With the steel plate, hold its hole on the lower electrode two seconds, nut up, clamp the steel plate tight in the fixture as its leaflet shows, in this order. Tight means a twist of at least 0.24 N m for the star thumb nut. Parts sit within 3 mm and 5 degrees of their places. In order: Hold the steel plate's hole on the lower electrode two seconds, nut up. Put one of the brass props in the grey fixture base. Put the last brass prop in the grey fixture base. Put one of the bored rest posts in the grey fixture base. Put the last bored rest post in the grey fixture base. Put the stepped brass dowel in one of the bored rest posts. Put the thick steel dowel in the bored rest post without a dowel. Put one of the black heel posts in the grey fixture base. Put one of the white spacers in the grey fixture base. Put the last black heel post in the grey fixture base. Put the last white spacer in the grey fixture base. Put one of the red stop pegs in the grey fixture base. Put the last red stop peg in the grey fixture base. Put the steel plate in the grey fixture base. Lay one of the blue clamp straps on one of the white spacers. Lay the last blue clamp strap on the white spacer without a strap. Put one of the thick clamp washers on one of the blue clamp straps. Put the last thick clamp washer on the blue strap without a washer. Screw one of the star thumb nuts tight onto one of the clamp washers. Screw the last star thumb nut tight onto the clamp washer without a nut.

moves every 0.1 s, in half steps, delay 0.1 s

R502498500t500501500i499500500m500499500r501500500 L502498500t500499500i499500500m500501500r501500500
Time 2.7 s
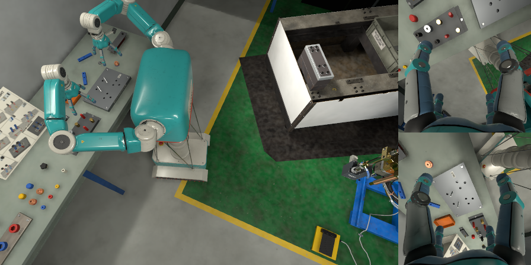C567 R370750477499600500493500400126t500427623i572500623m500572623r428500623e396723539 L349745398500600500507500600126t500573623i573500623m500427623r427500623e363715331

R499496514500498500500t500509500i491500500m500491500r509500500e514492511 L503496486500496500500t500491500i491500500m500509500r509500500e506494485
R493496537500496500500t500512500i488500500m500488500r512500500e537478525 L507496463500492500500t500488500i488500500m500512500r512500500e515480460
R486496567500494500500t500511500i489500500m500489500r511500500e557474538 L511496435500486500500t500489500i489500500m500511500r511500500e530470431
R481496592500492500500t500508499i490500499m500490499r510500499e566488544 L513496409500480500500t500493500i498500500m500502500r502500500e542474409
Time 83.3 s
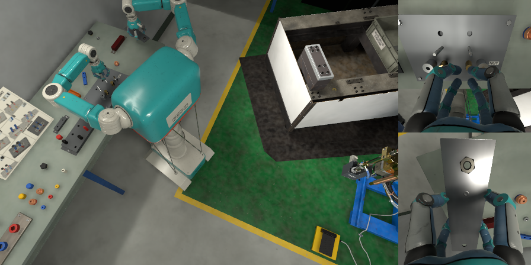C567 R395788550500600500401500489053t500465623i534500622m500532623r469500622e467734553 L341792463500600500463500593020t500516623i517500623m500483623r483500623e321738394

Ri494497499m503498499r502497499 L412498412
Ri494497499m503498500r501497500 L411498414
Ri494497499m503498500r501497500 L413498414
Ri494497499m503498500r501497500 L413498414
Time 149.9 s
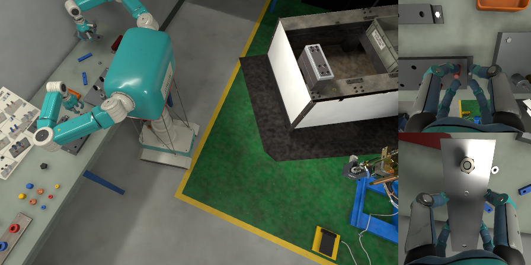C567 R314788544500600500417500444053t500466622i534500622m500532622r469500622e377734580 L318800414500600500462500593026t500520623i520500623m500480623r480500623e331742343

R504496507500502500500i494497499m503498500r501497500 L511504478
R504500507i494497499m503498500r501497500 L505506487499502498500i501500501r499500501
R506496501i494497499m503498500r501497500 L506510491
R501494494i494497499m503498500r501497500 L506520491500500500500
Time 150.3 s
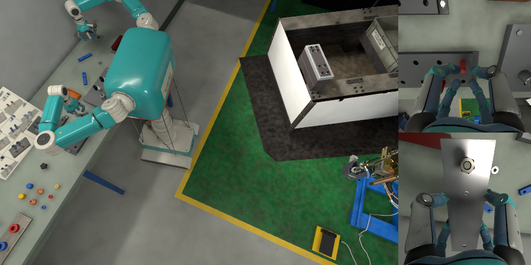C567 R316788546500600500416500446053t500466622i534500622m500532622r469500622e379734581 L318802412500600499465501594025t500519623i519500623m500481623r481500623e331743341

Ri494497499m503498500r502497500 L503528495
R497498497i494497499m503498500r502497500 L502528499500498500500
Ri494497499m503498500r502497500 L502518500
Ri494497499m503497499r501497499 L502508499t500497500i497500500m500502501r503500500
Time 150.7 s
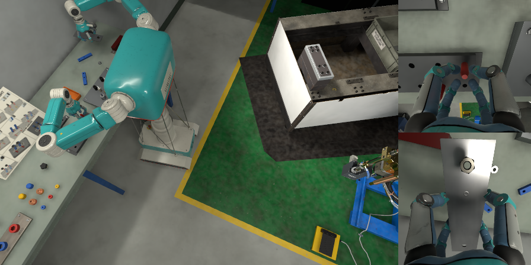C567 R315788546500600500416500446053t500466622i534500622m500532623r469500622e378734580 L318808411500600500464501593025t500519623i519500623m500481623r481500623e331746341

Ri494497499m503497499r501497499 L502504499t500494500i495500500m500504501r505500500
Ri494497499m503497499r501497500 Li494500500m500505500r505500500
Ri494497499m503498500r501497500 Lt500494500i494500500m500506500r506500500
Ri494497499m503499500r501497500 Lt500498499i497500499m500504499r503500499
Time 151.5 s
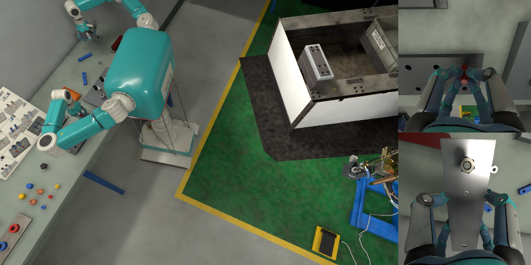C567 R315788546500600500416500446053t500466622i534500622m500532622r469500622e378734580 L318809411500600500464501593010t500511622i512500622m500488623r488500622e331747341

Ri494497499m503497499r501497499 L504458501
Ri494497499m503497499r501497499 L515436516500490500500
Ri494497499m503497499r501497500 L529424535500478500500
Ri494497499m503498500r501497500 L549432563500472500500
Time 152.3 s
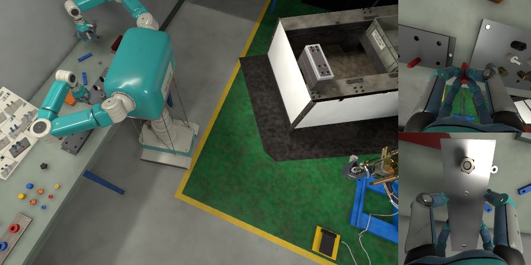C567 R315788546500600500416500446053t500466622i534500622m500532622r469500622e378735580 L335790432500600500438500579010t500511622i512500622m500488622r488500622e321739366

R500494498500498500500i494497499m503498500r501497500 L579494601500466498500
R500496498i494497499m503497500r501497500 L579496601500466498500
Ri494497499m503497499r501497500 L579500601500466500500
Ri494497499m503497499r502497500 L573514593500466500500
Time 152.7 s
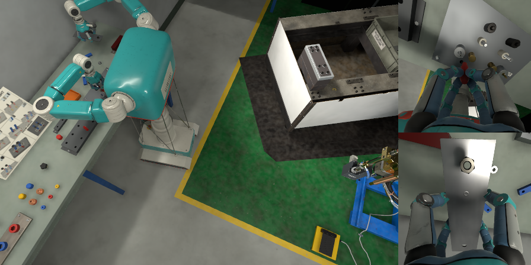C567 R315788546501600500416500445053t500466622i534500622m500532623r469500622e378734580 L354790458500600499419500558010t500511622i512500622m500488622r488500622e320739395

Ri494497499m503498499r502497499 L567532583500468500500
R502494499i494497499m503498500r502497500 L546544556502474500500
Ri494497499m503498500r502497500 L524550528502482500500
R502494500i494497499m503498500r501497500 L508534508502490500500
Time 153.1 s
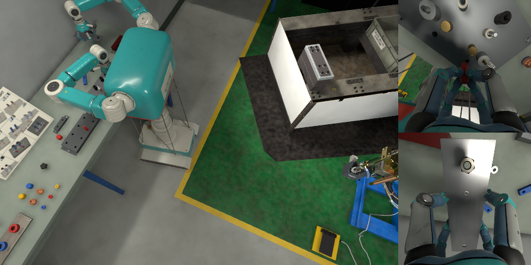C567 R315788546500600500416500445053t500466622i534500622m500532622r469500622e378734580 L364800471500600499409500541010t500511622i512500622m500488622r488500622e325744411

Ri494497499m503498499r501497499 L503512503
Ri494497499m503498499r502497499 L502498500
Ri494497499m503498500r502497500 L502496499500500500500
R502496499i494497499m503498500r501497500
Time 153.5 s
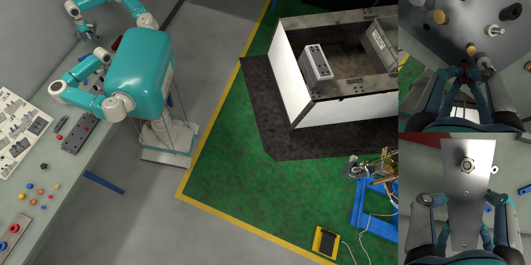C567 R315788546500600500416500445053t500466622i534500622m500532622r469500622e378734580 L364802471500600500408500539010t500511622i512500622m500488622r488500622e325746411

Ri494497499m503498500r501497500 L502500500
Ri494497499m503498500r501497500 L502504500
Ri494497499m503498500r501497500 L502506500
Ri494497499m503498500r501497500 L500508500
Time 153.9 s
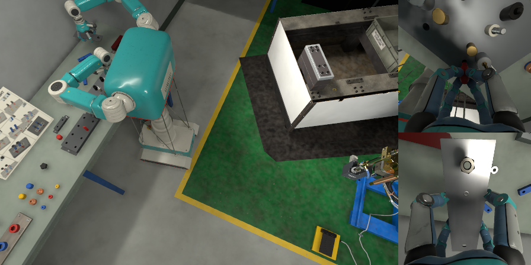C567 R315788546500600500416500445053t500466622i534500622m500532623r469500622e378734580 L364803472500600500408500539010t500511622i512500622m500488622r488500622e325746411

Ri494497499m503497499r502497499 L500508498
Ri494497499m503497499r502497499 L502506499
Ri494497499m503497499r502497499 L502506500
Ri494497499m503498500r501497500 L502506500
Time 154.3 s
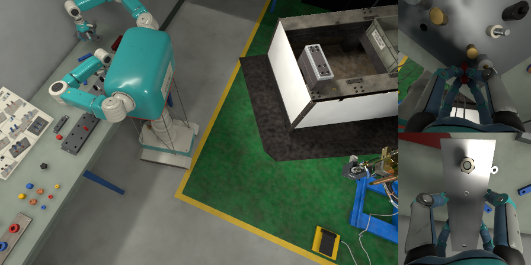C567 R315788546500600500416500445053t500466622i534500622m500531622r469500622e378734580 L364805471500600500408500539010t500511622i512500622m500488622r488500622e326748411

Ri494497499m503498500r501497500 L502506500
Ri494497499m503498500r501497500 L502508500
Ri494497499m503498500r501497500 L502508499
Ri494497499m503498500r501497500 L502506499
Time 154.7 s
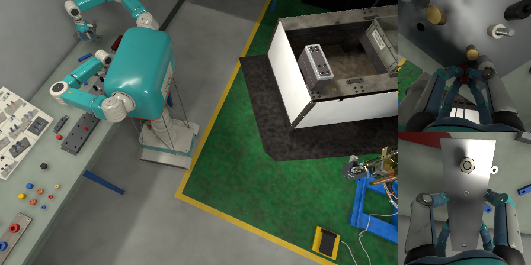C567 R315788546500600500416500445053t500466622i534500622m500532622r469500622e378734580 L364808471500600500408500539010t500511622i512500622m500488622r488500622e326749411

Ri494497499m503498500r501497500 L500506500
Ri494497499m503498499r501497500 L500504500
Ri494497499m503497499r501497500 L502496499
Ri494497499m503498499r502497500
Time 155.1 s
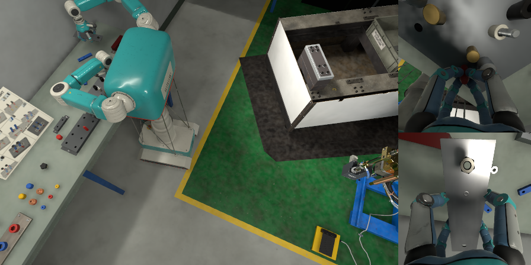C567 R315788546500600500416500445053t500466622i534500622m500532622r469500622e378734580 L364808471500600500408500539010t500511622i512500622m500488622r488500622e326749411

Ri494497499m503498500r502497500 L502498500
Ri494497499m503498500r502497500
Ri494497499m503498500r501497500
Ri494497499m503498500r501497500
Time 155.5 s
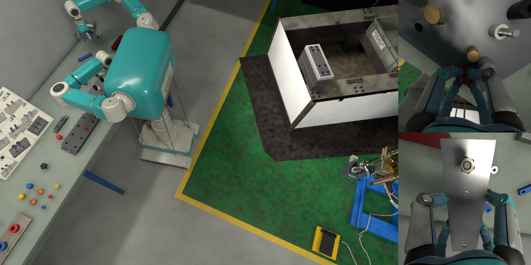C567 R315788546500600500416500445053t500466622i534500622m500532622r469500622e378734580 L364808471500600500408500539010t500511622i512500622m500488622r488500622e326749411

Ri494497499m503498500r502497500 Lt500491495i487501493m500514492r513501493
Ri494497499m503498499r502497499 Lt500497499i495500498m500505498r505500498
Ri494497499m503497499r502497499 Lt500501500i501500500m500499500r499500500
Ri494497499m503498499r501497499 Lt500502500i502500500m500498500r498500500
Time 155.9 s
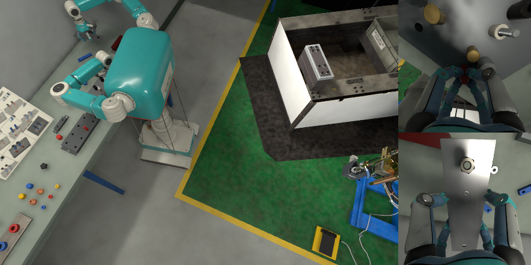C567 R315788546500600500416500445053t500466622i534500622m500532622r469500622e378734580 L364808471500600500408500539012t500512623i513500623m500487623r487500623e326749411

Ri494497499m503498500r501497500 Lt500503500i503500500m500497500r497500500
Ri494497499m503498500r501497500 Lt500504500i504500500m500496500r496500500
Ri494497499m503498500r501497500 Lt500506500i506500500m500494500r494500500
Ri494497499m503498500r502497500 Lt500505500
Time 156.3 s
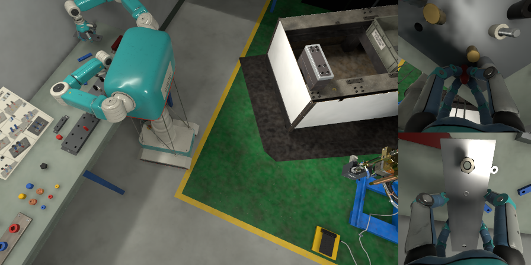C567 R315788546501600500416500445053t500466622i534500622m500532622r469500622e378734580 L364809471500600500408500539019t500516623i516500623m500484623r484500623e326750411

Ri494497499m503498500r502497500
Ri494497499m503498500r501497500 Lt500502500
Ri494497499m503498500r501497500 Li501500500
Ri494497499m503498500r501497500
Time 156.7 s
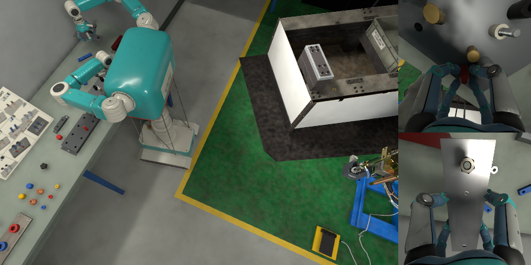C567 R315788546500600500416500445053t500466622i534500622m500532622r469500622e378734580 L364809471500600500408500539027t500520623i520500623m500480623r480500623e326750411

Ri494497499m503497500r501497500 L500494500
Ri494497499m503497499r501497499
Ri494497499m503497499r502497499 L500490498
Ri494497499m503498499r502497499 L502474499
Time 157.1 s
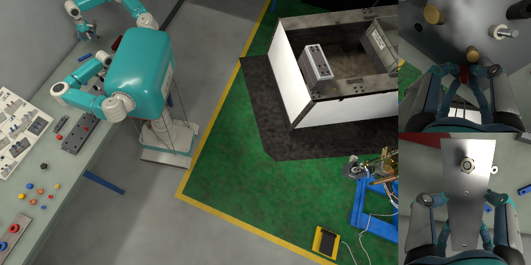C567 R315788546500600500416500445053t500466622i534500622m500531622r469500622e378734580 L364808471500600500408500539028t500521623i520500623m500480623r480500623e326749411

Ri494497499m503498500r501497500 L501454496
Ri494497499m503498500r501497500 L495430485500510500500
Ri494497499m503498500r501497500 L485414466500520500500
Ri494497499m503498500r501497500 L470420433500524500500
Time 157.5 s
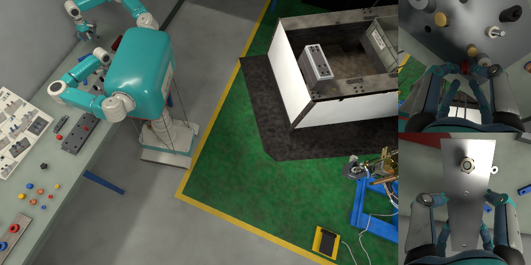C567 R315788546500600500416500445053t500466622i534500622m500532622r469500622e378734580 L363797469500600500410500544028t500521623i520500623m500480623r480500623e323741407

Ri494497499m503498499r501497500 L457438404500526500500
Ri494497499m503498499r501497500 L450458390500528500500
Ri494497499m503498499r501497500 L449472385500530500500
Ri494497499m503498500r502497500 L449484385500530500500
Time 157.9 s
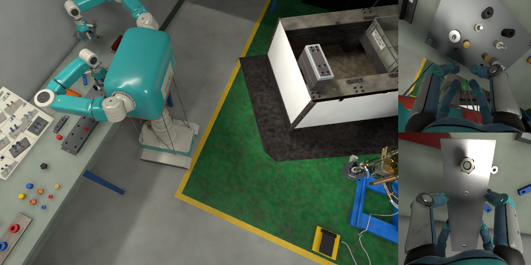C567 R315788546501600500416500445053t500466622i534500622m500532622r469500622e378734580 L353785448500600501421500561028t500521623i520500623m500480623r480500623e319736381

Ri494497499m503498500r502497500 L447492383498528500500
Ri494497499m503498500r502497500 L448498381498528500500
Ri494497499m503498500r501497500 L447502383500530502500
Ri494497499m503498500r501497500 L447510385500530502500
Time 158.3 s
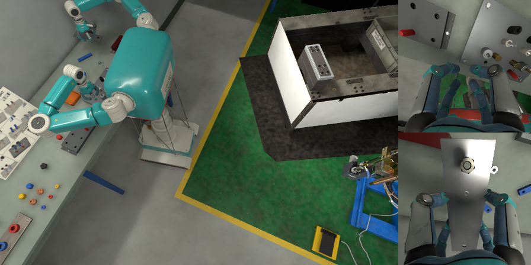C567 R315788546501600500416500445053t500466622i534500622m500532622r469500622e378734580 L341784422501600500436500577028t500521623i520500623m500480623r480500623e327736348

Ri494497499m503498500r501497500 L448520387500528500500
Ri494497499m503498500r501497500 L452534396500528500500
Ri494497499m503498500r502497500 L459548410500526502500
Ri494497499m503497499r502497499 L473556440500522502500
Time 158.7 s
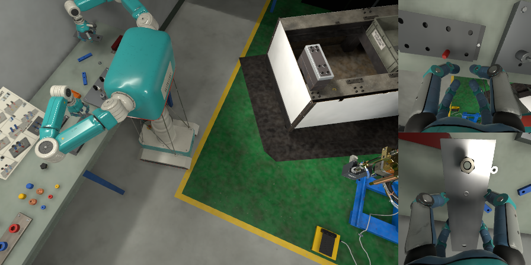C567 R315788546500600500416500445053t500466622i534500622m500532623r469500622e378734580 L330791398501600500454500589028t500521623i520500623m500480623r480500623e343737325

Ri494497499m503497499r502497499 L487552468500516502500
Ri494497499m503497499r501497499 L496530489500508500500
Ri494497499m503498500r501497500 L500508498
Ri494497499m503499500r501497500
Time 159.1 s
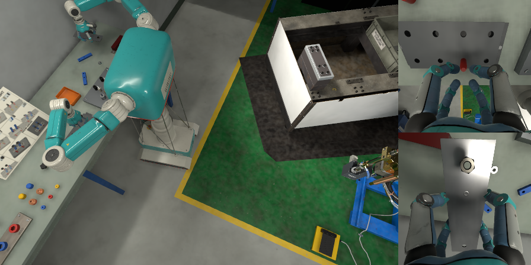C567 R315788546501600500416500445053t500466622i534500622m500531622r469500622e378734580 L327800392501600500463500593028t500521623i520500623m500480623r480500623e346740322

Ri494497499m503499500r501497500
Ri494497499m503498500r501497500 L502498500
Ri494497499m503498500r501497500 L503510497t500497499i495500498m500505498r505500498
Ri494497499m503498500r502497500 L503524495t500498500i499500500m500501500r501500500
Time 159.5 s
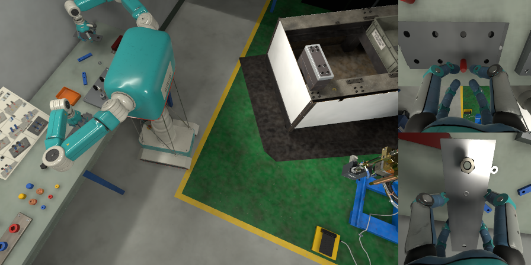C567 R315788546500600500416500445053t500466622i534500622m500532622r469500622e378734580 L327801392500600500463500593028t500521623i520500623m500480623r480500623e346741322

Ri494497499m503498500r502497500 L503530497t500496499i494500498m500506498r506500498
Ri494497499m503498499r502497500 L502528499t500492497i488500495m500512495r512500495e500512500
Ri494497499m503497499r501497500 L502518500t500499500i498500500m500502500r502500500e497504503
Ri494497499m503497499r501497500 L502508500t500496498i495500498m500505498r505500498
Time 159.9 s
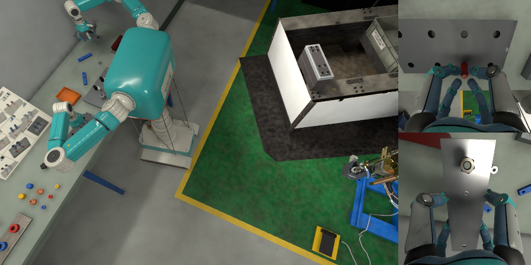C567 R315788546500600500416500445053t500466622i534500622m500532622r469500622e378734580 L327808391501600500463500593012t500514621i512500620m500488620r488500620e346743322

Ri494497499m503498500r501497500 Lt500500502i507500503m500493503r493500503
Ri494497499m503498500r502497500 L500500498t500499502r494500503
Ri494497499m503498500r502497500
Ri494497499m503498500r502497500 L502498500t500497501
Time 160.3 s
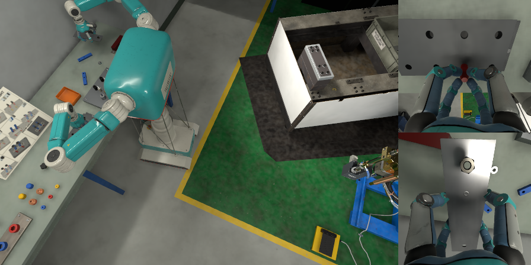C567 R315788546501600500416500445053t500466622i534500622m500532622r469500623e378734580 L327809391500600500463500593018t500514623i517500622m500483622r482500623e346743322

Ri494497499m503498499r502497499 Lt500496498i494500498m500506498r506500497
Ri494497499m503498499r502497499 Lt500497500i498500501m500502501r503500500
Ri494497499m503498499r501497499 Li497500501m500503501r504500500
Ri494497499m503498500r501497500 Lt500501501i498500501m500497501
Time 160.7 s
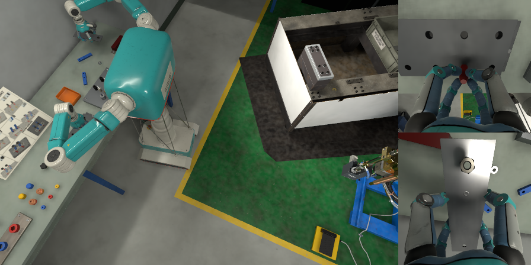C567 R315788546500600500416500445053t500466622i534500622m500532622r469500622e378734580 L327809391500600500463500593014t500511623i515500623m500484623r485500623e346743322

Ri494497499m503498500r501497500 Li496500500r504500500
Ri494497499m503498500r501497500 Lt500495498i495500497m500507497r505500498
Ri494497499m503498500r502497500 Lt500490495i489500494m500514494r511500494
Ri494497499m503498500r502497500 Lt500487493i484500491m500519491r515500491
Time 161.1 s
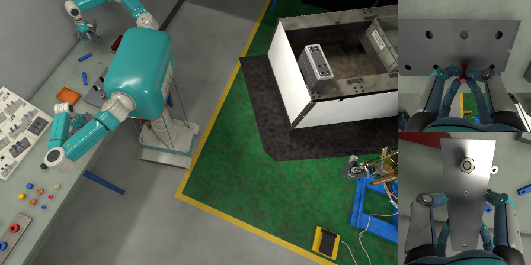C567 R315788546500600500416500445053t500466622i534500622m500532622r469500622e378734580 L327809391500600500463500593011t500510623i513500622m500485622r488500622e346743322

Ri494497499m503498500r502497500 Lr515500491
Ri494497499m503498500r501497500 Li485500491
Ri494497499m503498500r501497500 L502494499m500517491r515500491
Ri494497499m503498500r501497500 L502476499i485500491
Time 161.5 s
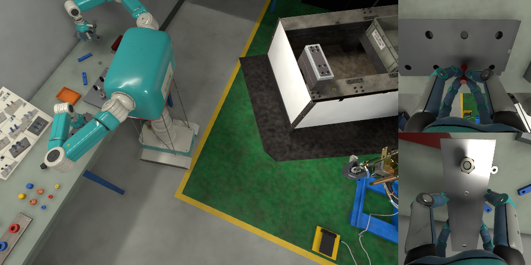C567 R315788546500600500416500445053t500466622i534500622m500532622r469500622e378734580 L327809391501600500463500593010t500509622i512500622m500486622r488500622e346743322

Ri494497499m503497499r502497499 L503458503500498502500t500488493i484500491m500518490r516500491
Ri494497499m503497499r502497499 L513444526500488502500
Ri494497499m503497499r502497499 L525440551500474500500
Ri494497499m503498500r501497500 L537458579500466498500
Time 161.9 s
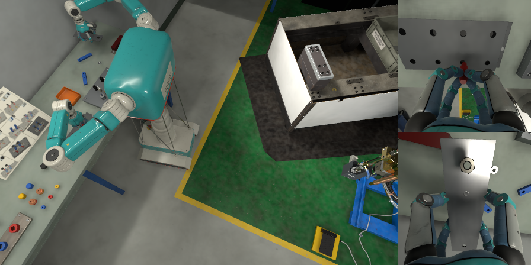C567 R315788546500600500416500445053t500466622i534500622m500531622r469500622e378734580 L330798396500600500454500589010t500509622i512500622m500486622r488500622e342740326

Ri494497499m503499500r501497500 L547478597500462498500
Ri494497499m503498500r501497500 L553490607498460500500
Ri494497499m503498500r501497500 L553494609498460500500
R502496500i494497499m503498500r501497500 L553496609500460500500
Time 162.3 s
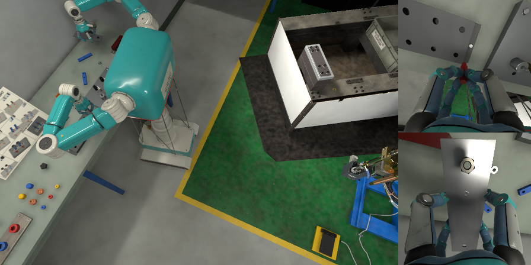C567 R315788546500600500416500445053t500466622i534500622m500532622r469500622e378734580 L339796416500600500433500574010t500509622i512500622m500486622r488500622e326746349

Ri494497499m503498500r501497500 L553498607500460500500e458514636
Ri494497499m503498500r501497500 L550502602500462500500
Ri494497499m503498500r502497500 L546508593502464500500
Ri494497499m503497499r502497500 L534520565502472500500
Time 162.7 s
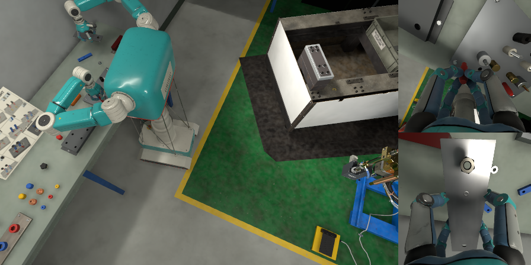C567 R315788546500600500416500445053t500466622i534500622m500532623r469500622e378734580 L351797442500600500413500549010t500509622i512500622m500486622r488500622e320750378

Ri494497499m503497499r502497500 L521528540500480500500
Ri494497499m503497499r501497499 L510518519500488498500
Ri494497499m503498500r502497500 L505504505
Ri494497499m503498500r502497500
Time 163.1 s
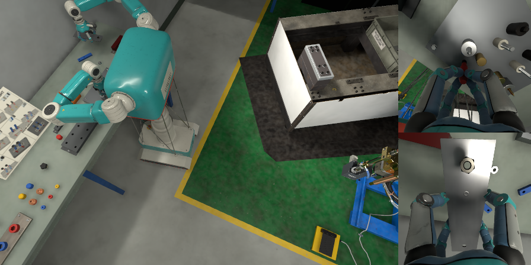C567 R315788546501600500416500445053t500466622i534500622m500531622r469500622e378734580 L353802448500600500408500540010t500509622i512500622m500486622r488500622e321754384

Ri494497499m503498500r501497500 Lm500519489
Ri494497499m503498499r502497499
Ri494497499m503498499r502497499 L500502498
Ri494497499m503498499r501497499 L501506496
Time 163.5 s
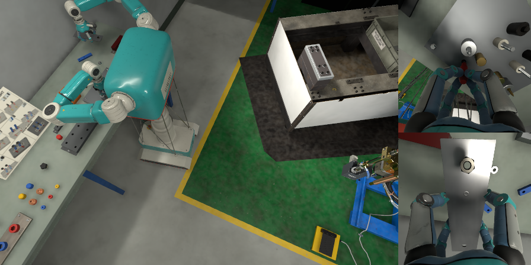C567 R315788546500600500416500445053t500466622i534500622m500532622r469500622e378734580 L353802448500600500408500540010t500509622i512500622m500486622r488500622e321754384

Ri494497499m503498500r501497500 L500506498
Ri494497499m503498500r501497500 L502506499
Ri494497499m503498500r501497500 L502508500
Ri494497499m503498500r501497500 L502508500
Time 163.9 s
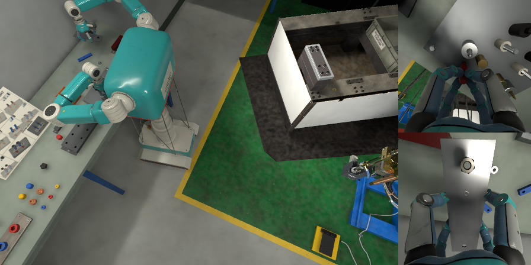C567 R315788546500600500416500445053t500466622i534500622m500532622r469500622e378734580 L353804447500600500408500540010t500509622i512500622m500486622r488500622e321755383

Ri494497499m503498500r501497500 L502506500
Ri494497499m503498500r501497500 L502506500
Ri494497499m503498500r502497500 L500506500
Ri494497499m503498500r502497500 L500506498
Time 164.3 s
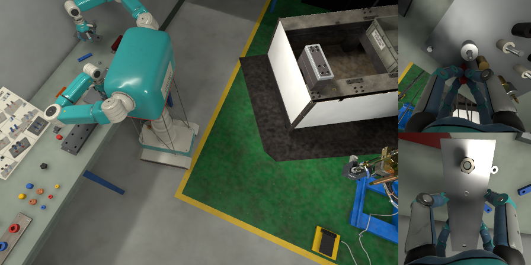C567 R315788546500600500416500445053t500466622i534500622m500532622r469500622e378734580 L353807448500600500408500540010t500509622i512500622m500486622r488500622e321757383

Ri494497499m503498500r502497500 L502506499
Ri494497499m503497499r501497499 L502508500
Ri494497499m503497499r501497499
Ri494497499m503497499r501497500 L502496499
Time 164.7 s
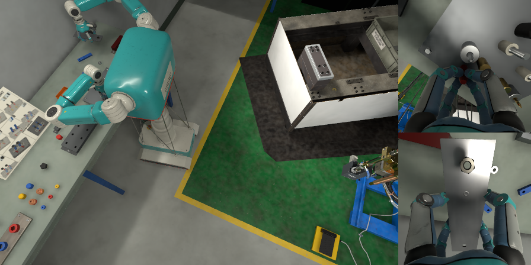C567 R315788546500600500416500445053t500466622i534500622m500532622r469500622e378734580 L353808448500600500408500540010t500509622i512500622m500486622r488500622e322758383

Ri494497499m503498500r501497500
Ri494497499m503499500r501497500
Ri494497499m503499500r502497500
Ri494497499m503498500r502497500
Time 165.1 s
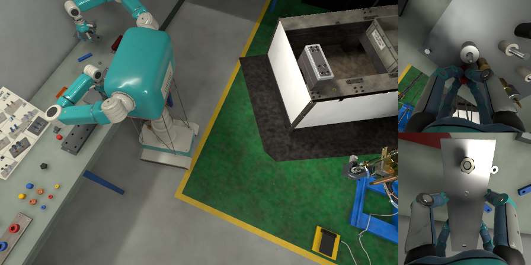C567 R315788546500600500416500445053t500466622i534500622m500532622r469500622e378734580 L353808447500600500408500540010t500509622i512500622m500486622r488500622e322758383

Ri494497499m503498500r502497500
R503496497i494497499m503498500r501497500 Lt500490494i488501493m500516491r512501493
R510496484500494500500i494497499m503497499r501497500 Lt500496498i495500498m500506497r505500498
R518496465500484500500i494497499m503497499r501497500 Lt500501500i501500500m500499500r499500500
R528494443500476500500i494497499m503497499r502497499 Lt500502500i502500500m500498500r498500500
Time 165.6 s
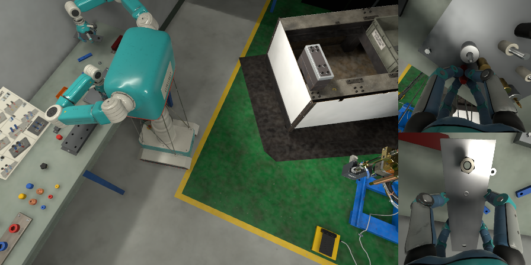C567 R317788540501600500421500439053t500466622i534500622m500531622r469500622e378734580 L353808448500600500408500540013t500511623i513500622m500484622r487500622e322758383

R536494424500470500500i494497499m503498500r502497500 Lt500503500i503500500m500497500r497500500
R544494410500464500500i494497499m503499500r502497500 L500494500t500504500i504500500m500496500r496500500
R548494402500458500500i494497499m503499500r501497500 L502492500t500508500i507500500m500494500r493500500
R548496398500456500500i494497499m503498500r501497500 L502478499i505500501m500496501r495500501
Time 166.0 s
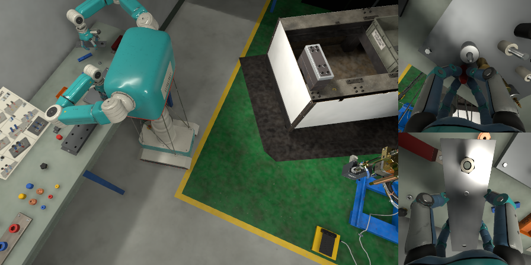C567 R327788520500600501442501419053t500466622i534500622m500532622r469500622e373735577 L353807448500600500408500540023t500517623i518500622m500480622r482500622e321757383

R551496397500456500500i494497499m503498499r501497499 L501460496t500505500m500499501
R551496397502458499500i494497499m503498499r502497499e452496450 L493440484500506502500t500508501i507500501m500494501r492500501
R548494398502458499500i494497499m503498499r502497499 L483428465500514502500t500507500i507500500
R548494398500458498500i494497499m503498500r501497500 L468438435500520500500m500495500
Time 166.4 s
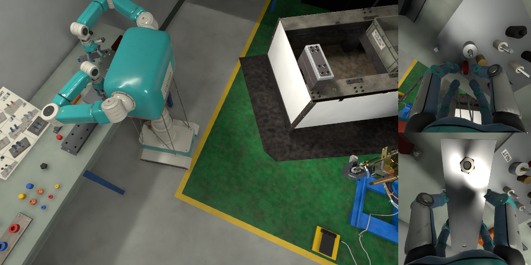C567 R336788500500600502468502405053t500466622i534500622m500532622r469500622e363735566 L351796444499600500411499545035t500524623i524500623m500476623r476500623e320750380

R551496397499458498500i494497499m503498500r501497500 L455454411500524500500
R549496396500456500500i494497499m503498500r501497500 L448470397500524500500t500501500
R548496398500456500500i494497499m503498500r501497500 L445480395500524500500
R547502404500458498500i494497499m503498500r501497500 L445488393500524500500
